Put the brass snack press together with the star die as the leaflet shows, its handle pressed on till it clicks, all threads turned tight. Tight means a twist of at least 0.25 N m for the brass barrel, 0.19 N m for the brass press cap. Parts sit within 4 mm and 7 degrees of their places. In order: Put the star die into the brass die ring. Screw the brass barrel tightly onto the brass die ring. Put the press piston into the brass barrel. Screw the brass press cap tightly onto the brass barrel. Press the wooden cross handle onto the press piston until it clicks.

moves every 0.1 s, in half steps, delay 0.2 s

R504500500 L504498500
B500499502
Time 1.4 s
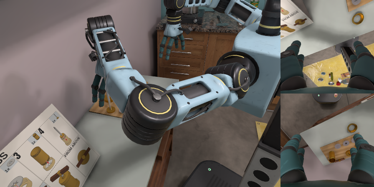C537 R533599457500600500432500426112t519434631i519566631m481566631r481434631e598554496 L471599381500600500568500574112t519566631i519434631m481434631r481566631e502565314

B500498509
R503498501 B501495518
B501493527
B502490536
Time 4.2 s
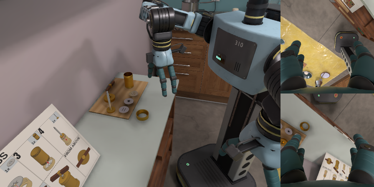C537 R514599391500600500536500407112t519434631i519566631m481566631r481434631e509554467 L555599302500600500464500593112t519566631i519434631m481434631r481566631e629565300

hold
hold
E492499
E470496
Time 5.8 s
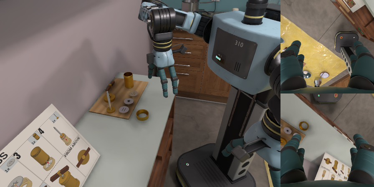C537 R515599391500600500537500407112t519434631i519566631m481566631r481434631e509554467 L556599302500600500463500593112t519566631i519434631m481434631r481566631e630565301

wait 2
R496506511t500509500i500491500m500491500r500509500 L494502499499500502500t500490500i500510500m500510500r500490500
R490516521500498500500t500512500i500488500m500488500r500512500 L483508496495500505500t500495502i500508503m500508503r500492503
R482528535t500511500i500489500m500489500r500511500 L462516488488498511500t500482504i500529505m500529505r500471505e483496498
R476536545500496500500t500511499i500490499m500490499r500510499 L442526481483498516500t500497499i500503499m500503499r500497499e472496496
R473542550500494500500t500511500i500489500m500489500r500511500 L418538474476502522500t500502498i500496497m500496497r500504497e468496495
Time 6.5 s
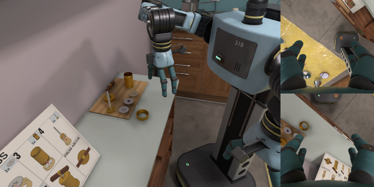C537 R514600392500600500537500407097t519444631i519557632m481557632r481443632e508556469 L555600301499600499463501593102t519560632i519442633m481442633r481558633e629565301

R471544552500492500500t500511500i500489500m500489500r500511500 L396548469472506529500t500504497i500492496m500492496r500508496e460496495
R471544552500490500500t500512500i500488500m500488500r500512500 L381556473469512534500t500490501i500514501m500514501r500486501
R471544552500488500500t500510500i500489500m500489500r500511500 L372558479470518538500t500471501i500542498m500542498r500458498
R471544552500488500500t500505500i500496500m500496500r500504500 L367562494470524540500t500493501i500510501m500510501r500490501
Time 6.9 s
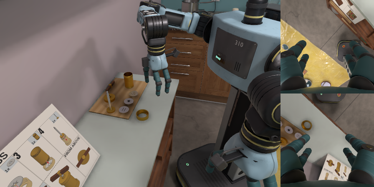C537 R509607400500600500540500409071t519457631i519544631m481544631r481456631e506560478 L540607296487598486464508593095t519556632i519445632m481445632r481555632e622564300

R471544552500486500500t500502500i500495500m500495500r500505500 L366564509472530539500t500512498i500484497m500484497r500516497
R471544552500486500500t500509498i500487498m500487498r500513498 L371566528477536540500i500474498m500474498r500526498
R471544552500486500500t500501500i500497500m500497500r500503500 L377568545480542539500
R471544552502486500500 L388568565486546538500t500503499
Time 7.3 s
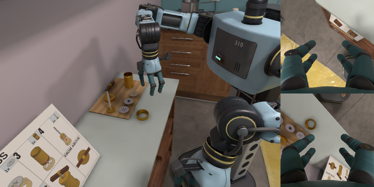C537 R504615408500600500547500412055t519465631i519536631m481536631r481464631e506565486 L517617294465590474474517595078t519550632i519456633m481456633r481544633e611563300

R471544552502484500500 L398570581492548537500
R471544552500484500500e508518543 L410570597498550535500
R471542552500484502500e510514541 L422572607501550533500
R471544552500486502500 L437570617505550530500
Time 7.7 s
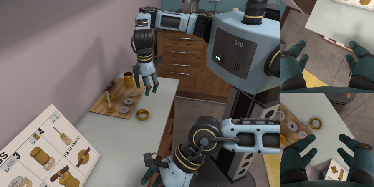C537 R499622417501600500555500416052t519466631i519534631m481534631r481466631e507569494 L498629304443579479494521598095t519555631i519445631m481445631r481555631e601566301

R471544552500486500500 L452568626507550529500
R471544552500486500500 L465566633511550528500
R471542552500484500500 L477562637514550525500
R471544550500484502500 L490558640518550525500
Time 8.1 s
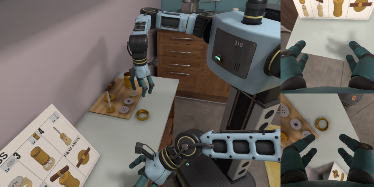C537 R493630425500600500562500421052t519466631i519534631m481534631r481466631e509572501 L486641324427569499518520596095t519555631i519445631m481445631r481555631e593574302

R471544550500486502500 L502556641520548522500
R471544550500486500500 L515552644522548522500
R471542550500486500500 L526546644523546519500
R473544552500484500500 L535542642525546519500
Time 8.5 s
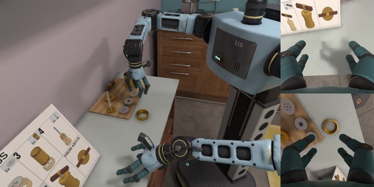C537 R488637434500600500569500427052t519466631i519534631m481534631r481466631e511575507 L484650347423558526542515590095t519555631i519444631m481444631r481555631e589586304

R473544552500486502500 L543536640527544518500
R473544552500486502500 L553532640529544518500
R473544550500488502500 L563526637531542517500
R472546548500488500500e509508514 L570520632531540517500e503568530
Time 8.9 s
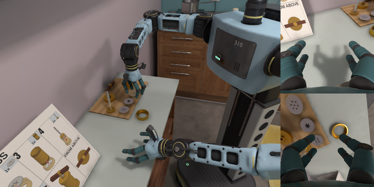C537 R483645442500600500575499433052t519466631i519534631m481534631r481466631e514578512 L490657371428545553562508578095t519555631i519444631m481444631r481555631e588599308

R472546548500490500500 L574514622530540515500e503564532
R474548545500492500500 L570510605527534512500e502552528
R475548543500494502500 L563506586523530509500
R481546533 L549502560518520508500
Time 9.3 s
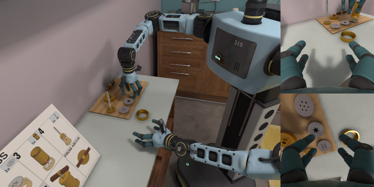C537 R478653450501600499579499439052t519466631i519534631m481534631r481466631e516580515 L501660394439528574578503563095t519555631i519444631m481444631r481555631e589609313

R487538524500496502500 L534500541514514505500
R495524514
hold
L505498503
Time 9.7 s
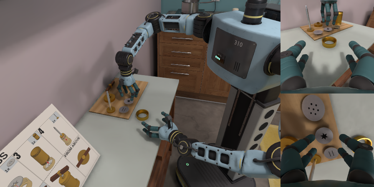C537 R475660456500600499581499441052t519466631i519534631m481534631r481466631e516582516 L509661404447518583584500554095t519555631i519444631m481444631r481555631e589613315

hold
R502498500
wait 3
R503496497 L504498499
hold
hold
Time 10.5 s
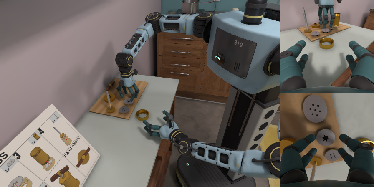C537 R475661456500600500581500441052t519466631i519534631m481534631r481466631e516582516 L509661405448517584585500553095t519555631i519444631m481444631r481555631e589613315

hold
hold
R500508502
R499518504
R497530507502502500500
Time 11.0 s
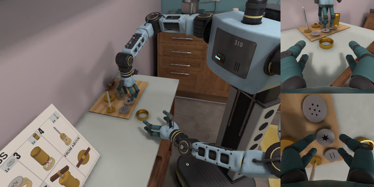C537 R475661456500600499581500441052t519466631i519534631m481534631r481466631e516582516 L510661405448517584585500553095t519555631i519444631m481444631r481555631e589613315

R496538507
R497534505
R498526500
R502516500
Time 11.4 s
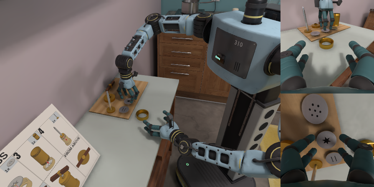C537 R474666457501600500580500440052t519466631i519534631m481534631r481466631e516584514 L510661405448517584585500553095t519555631i519444631m481444631r481555631e589613315

hold
hold
hold
hold
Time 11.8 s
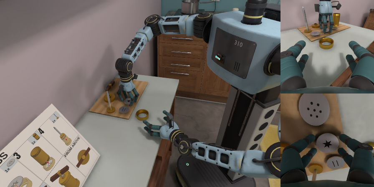C537 R474669457500600500580500440052t519466631i519534631m481534631r481466631e515585514 L510661405448517584585500553095t519555631i519444631m481444631r481555631e589613315

Rt500505500i500495500m500495500r500505500
hold
Rt500505500i500495500m500495500r500505500
Rt500505500i500494500m500494500r500506500
Rt500505500i500494500m500494500r500506500
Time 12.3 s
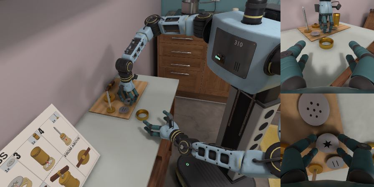C537 R474669457500600500580500440044t519470631i519530631m481530631r481470631e515585514 L510661405448517584585500553095t519555631i519444631m481444631r481555631e589613315

Rt500506500i500494500m500499500r500502500
Rt500503499i500495498m500494498r500506498
Rt500505498i500491497m500489497r500510497
R502494500
R502484500m500492498
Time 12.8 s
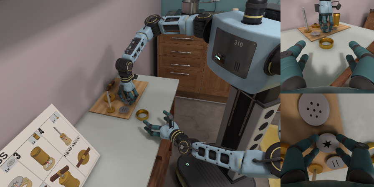C537 R474669457500600500580500440035t519475631i519526631m481527631r481473631e515585514 L510660405448517584585500553095t519555631i519444631m481444631r481555631e589613315

R508474492t500504500i500493499m500493499r500507499
R521462475t500505499i500492498m500492498r500509498
R540462450500498500500i500491498m500491498r500510498
R558468423e481490470
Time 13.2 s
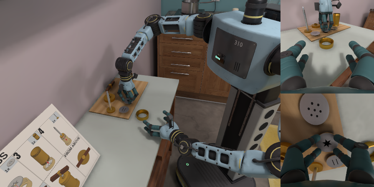C537 R474666456500600500580500440028t519478630i519521630m481522630r481477630e516584514 L509661405448517584585500553095t519555631i519444631m481444631r481555631e589613315

R570476405500496500500t500506498e473492455
R576484396i500490497m500490497r500511497
R576496402t500507498i500489496m500488496r500512496
R564506415500498500500t500508498i500487496m500487496r500514496
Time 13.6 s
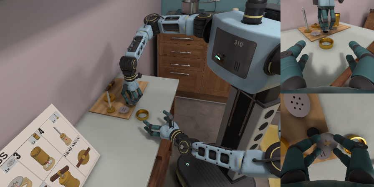C537 R483661444500600500581500441027t519478630i519521630m481522630r481478631e512582509 L510661405448517584585500553095t519555631i519444631m481444631r481555631e589613315

R549516439i500486496m500486496
R531522464
R515522484r500515495
hold
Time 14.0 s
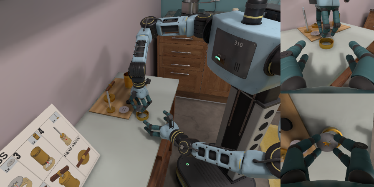C537 R493663430500600501582501442027t519478630i519521630m481522631r481478631e509584500 L510660405448517584585500553095t519555631i519444631m481444631r481555631e589613315

hold
hold
hold
R500504500
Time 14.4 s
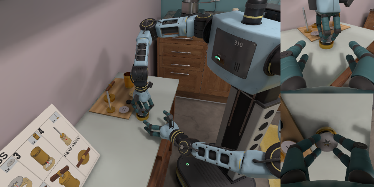C537 R494665429500600501582500442027t519479630i519521631m481522631r481478631e508585500 L510661405448517584585500553095t519555631i519444631m481444631r481555631e589613315

R498508500
R498514500
R498514500
hold
hold
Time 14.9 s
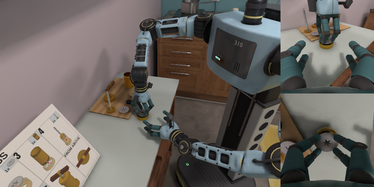C537 R493667429500600501582500442026t519479630i519521631m481522631r481477631e508586499 L510661405448517584585500553095t519555631i519444631m481444631r481555631e589613315

hold
R502500501
hold
hold
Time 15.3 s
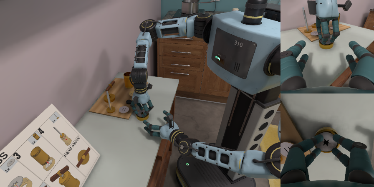C537 R493668429500600500582500442017t519486628i519519630m481518630r481476631e508586499 L510660405448517584585500553095t519555631i519444631m481444631r481555631e589613315

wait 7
Rt500499500i500490496m500491496r500515495
Rt500492502i500499499m500500499r500506498
Rt500483503i500511501m500511501r500495500
Rt500482502i500515501m500516501r500490500
R502498500i500515501m500515501r500488500
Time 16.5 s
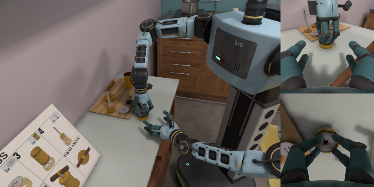C537 R493668429500600501582500442022t519481629i519520630m481519630r481476631e508587499 L510661405448517584585500553095t519555631i519444631m481444631r481555631e589613315

Ri500508500r500490500
Rm500504500r500496500
Rr500499500
Rr500501500
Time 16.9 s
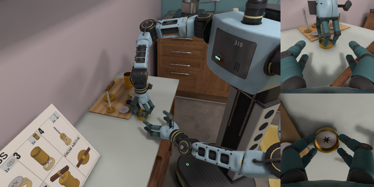C537 R493668429500600501582500442052t519466631i519534631m481534631r481465631e508587499 L510661405448517584585500553095t519555631i519444631m481444631r481555631e589613315

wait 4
R502500501
hold
hold
R502486501t500496500i500503500m500503500r500497500
R501470506
R494448528500494500500
R486434555500486500500
R475430594500474500500
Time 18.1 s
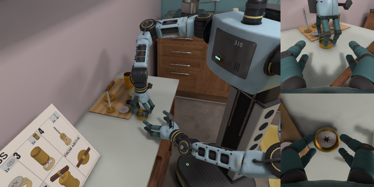C537 R493665430500600500582500442058t519463631i519536631m481537631r481463631e509585501 L510661405448517584585500553095t519555631i519444631m481444631r481555631e589613315

R465436623500462500500
R460446643500454500500
R457454652502448500500
R456456654502446500500
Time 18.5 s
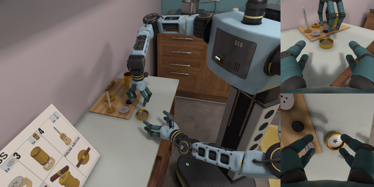C537 R489654445499600500590500456059t519462631i519537631m481537631r481462631e517580517 L510660405448517584585500553095t519555631i519444631m481444631r481555631e589613315

R456458656502444500500
R458460656502444500500
R458462654502444500500
R462470644502448500500
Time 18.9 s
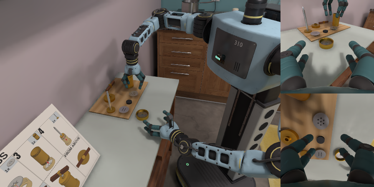C537 R481647470500600499599500486059t519462631i519537631m481537631r481462631e530579531 L510661405448517584585500553095t519555631i519444631m481444631r481555631e589613315

R464478628502452500500
R475492596502462500500
R484504563502474501500
R493506532502486501500
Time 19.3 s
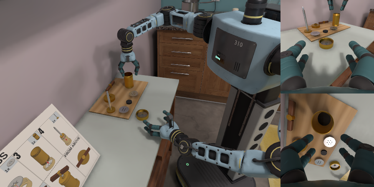C537 R475642494500600499599500515059t519462631i519537631m481537631r481462631e538578536 L510660405448517584585500553095t519555631i519444631m481444631r481555631e589613315

R499504513
R501500504
hold
hold
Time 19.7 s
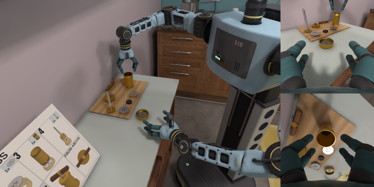C537 R473643500500600500597500524059t519462631i519537631m481537631r481462631e539578537 L510661405448517584585500553095t519555631i519444631m481444631r481555631e589613315

hold
hold
hold
R503498497
R503498495
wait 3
R500506500
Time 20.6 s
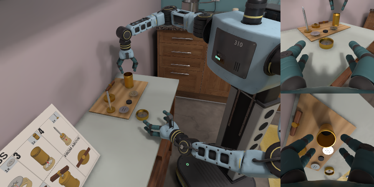C537 R473643499500600500597500524059t519462631i519537631m481537631r481462631e539578537 L510661405448517584585500553095t519555631i519444631m481444631r481555631e589613315

R498516499
R498530499
R498540499
R500542498
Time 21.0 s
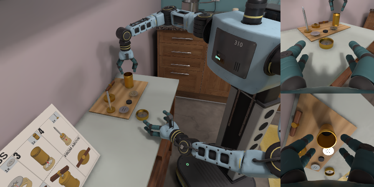C537 R472647499500600500597500524059t519462631i519537631m481537631r481462631e538578536 L510661405448517584585500553095t519555631i519444631m481444631r481555631e589613315

R502540500
R502532500
R502522500
R502512500
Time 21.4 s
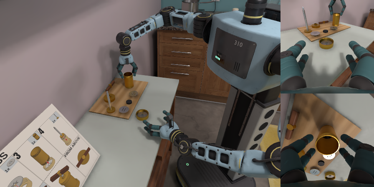C537 R472653499500600500597500524059t519462631i519537631m481537631r481462631e537579535 L510661405448517584585500553095t519555631i519444631m481444631r481555631e589613315

hold
hold
hold
Rt500506500i500494500m500494500r500506500
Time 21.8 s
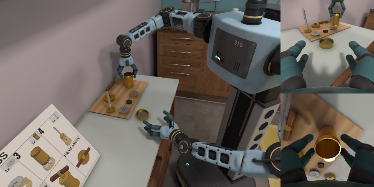C537 R472655499500600500597500524059t519462631i519537631m481537631r481462631e537580535 L510661405448517584585500553095t519555631i519444631m481444631r481555631e589613315

Rt500512500i500488500m500488500r500512500
Rt500512500i500488500m500488500r500512500
Rt500502500i500496500m500496500r500504500
Rt500509497i500483495m500482495r500518495
Rt500521493i500466486m500464486r500535486
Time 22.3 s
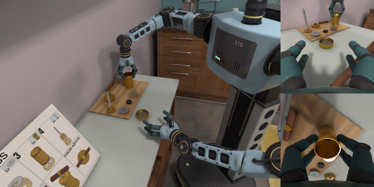C537 R472655499500600500597500524041t519472631i519529631m481531631r481470631e537580535 L510661405448517584585500553095t519555631i519444631m481444631r481555631e589613315

R502496500t500528488i500458477m500455477r500544477
R503484497t499526489i500459478m500457478
R504472493498498500500
R513462466498492500500t499525490
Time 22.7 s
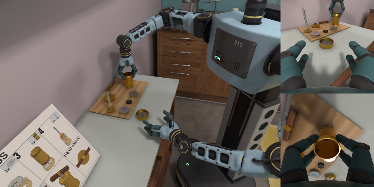C537 R472654499500600500597500524035t520475629i519526630m481528631r481472630e537580535 L509661405448517584585500553095t519555631i519444631m481444631r481555631e589613315

R523458433500486500500
R535462393500472500500e472492484
R542470365500458500500e456492471
R549480349500448500500e443492460
